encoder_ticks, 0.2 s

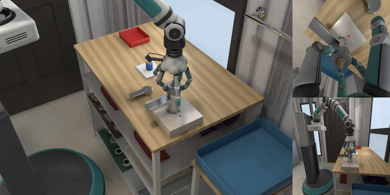R joints 43 62 76 0 42 -27, 521 -432 164, 0 0 -100, 96 -28 0, 50, tips 0 -33 145, 103 -33 137, 19 26 145, -20 28 145, -104 -33 137. Torso joints 851. Base. Camera -138 -1143 937, 45 61 -65, 78 -62 -4
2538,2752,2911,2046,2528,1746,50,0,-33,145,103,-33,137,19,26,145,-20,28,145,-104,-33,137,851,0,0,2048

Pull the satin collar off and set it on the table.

2539,2745,2915,2046,2532,1746,36,0,1,124,97,-31,141,0,1,129,-1,1,129,-98,-31,141,851,0,0,2048
